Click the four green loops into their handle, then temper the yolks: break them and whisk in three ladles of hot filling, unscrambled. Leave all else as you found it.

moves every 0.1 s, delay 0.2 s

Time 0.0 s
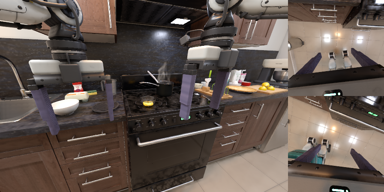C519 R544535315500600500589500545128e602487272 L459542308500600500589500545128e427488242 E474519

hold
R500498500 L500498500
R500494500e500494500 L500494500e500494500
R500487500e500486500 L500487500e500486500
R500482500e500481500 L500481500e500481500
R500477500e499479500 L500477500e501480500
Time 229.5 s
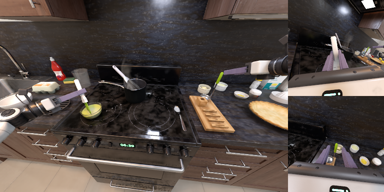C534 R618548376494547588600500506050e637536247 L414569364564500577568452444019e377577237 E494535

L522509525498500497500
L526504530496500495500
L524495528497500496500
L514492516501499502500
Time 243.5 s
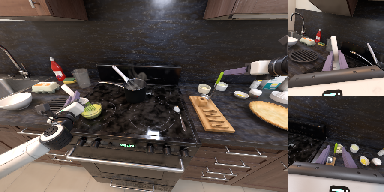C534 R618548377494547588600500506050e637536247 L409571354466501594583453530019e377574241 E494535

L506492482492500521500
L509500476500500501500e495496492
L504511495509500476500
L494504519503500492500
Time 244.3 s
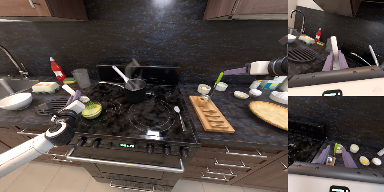C534 R618549376495547588600500506050e637536246 L406571363465500594585457531019e378573244 E494535

L488506535504500489500
L493500520498500507500
L506493481492500521500
L508499475500500501500e494496491
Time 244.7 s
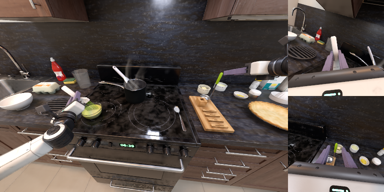C534 R618549376495548588600500506050e637536246 L406573363465501594580448530019e378574244 E494535

L504511495509500477500
L494505519503500492500
L488490527493500517500
L501489493495500512500
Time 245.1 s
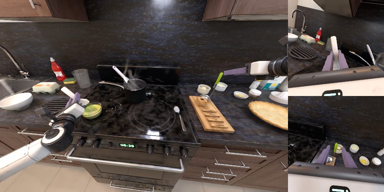C534 R618548376495547588600500506050e637536247 L408573357466500594579446529019e377575242 E494535

L514499461501500496500
L503506491505500488500
L488507535504500490500
L494500520497500507500
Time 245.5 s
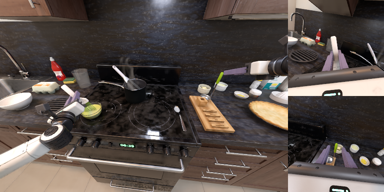C534 R618548377494547588600500506050e637536247 L409571354466501594583453530019e377574242 E494535

L505491483492500522500e490484497
L502494487497500510500e493490497
L495504512503500490500
L495507516504500488500
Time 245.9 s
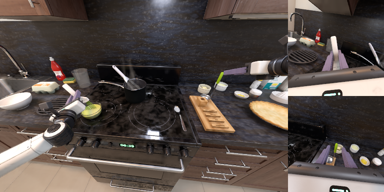C534 R618548377495547588600500506050e637536247 L407570358466500594588465532019e376571243 E494535

L499502505
hold
hold
hold
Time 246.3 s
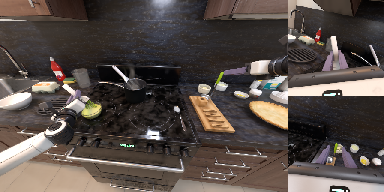C534 R618548376495547588600500506050e637536246 L406572362465500594583453531019e378573244 E494535

hold
hold
hold
hold
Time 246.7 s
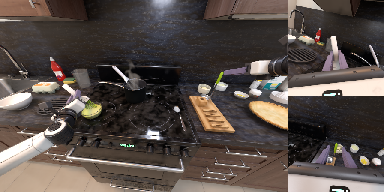C534 R618548376495547588600500506050e637536246 L406572362465500594583453531019e378573244 E494535

hold
hold
hold
hold
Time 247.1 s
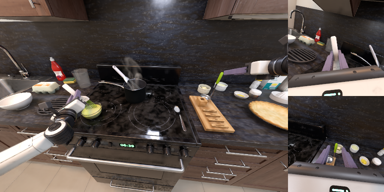C534 R618548376495547588600500506050e637536246 L406572362465500594583453531019e378573244 E494535

hold
hold
hold
L504504494503500492500
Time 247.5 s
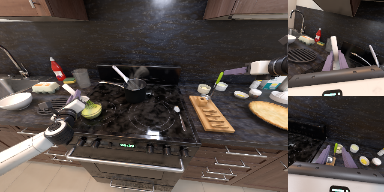C534 R618548376495547588600500506050e637536246 L406572362465500594583453531019e378573244 E494535

L508507486504500487500
L509500476501500498500
L507491473496500512500
L499490495493500519500
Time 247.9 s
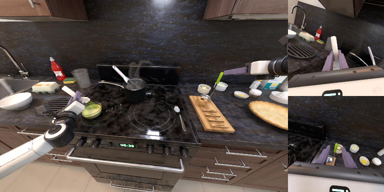C534 R618548376495547588600500506050e637536246 L408573358466501594577444529019e377574241 E494535

L491493522493499518500
L488500535499500503500
L490505531505500487500
L500509505508500479500
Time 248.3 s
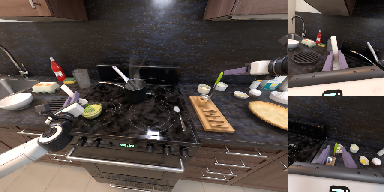C534 R618548376495547588600500506050e637536247 L407570358465501594588465533019e376571243 E494535

L511512478507500481500
L513502465501500497500
L508490471495500513500
L495489508494500517500
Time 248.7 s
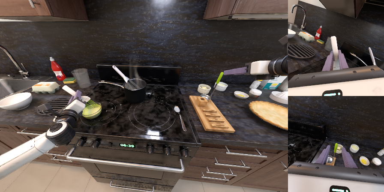C534 R618548376495547588600500506050e637536246 L408574358465501594576442529019e378576241 E494535

L484495540496500512500
L495506520503500493500e504503507
L510513482507500479500
L509501476500500499500
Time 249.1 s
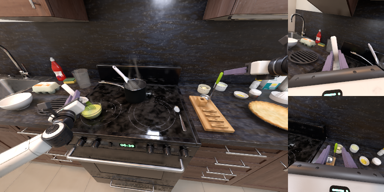C534 R618548376495548588600500506050e637536246 L405571363465500594585458532019e378574244 E494535

L499488494492500523500
L491495519497500508500
L491506528506500483500
L504504494505500488500
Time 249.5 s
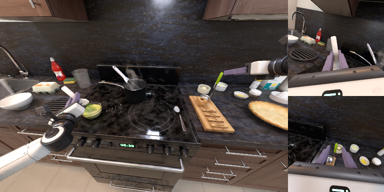C534 R618548376495547588600500506050e637536246 L407571358465501594587462532019e377573243 E494535

L514496461499500504500
L501492490496500512500
L486496534496500510500
L495507521502500492500
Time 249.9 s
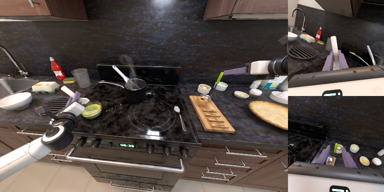C534 R618548377494547588600500506050e637536247 L409571354466501594583454531019e377573242 E494535

L509514483508500479500
L509501476501500500500
L499487494492500524500e492483502
L492494519497500508500
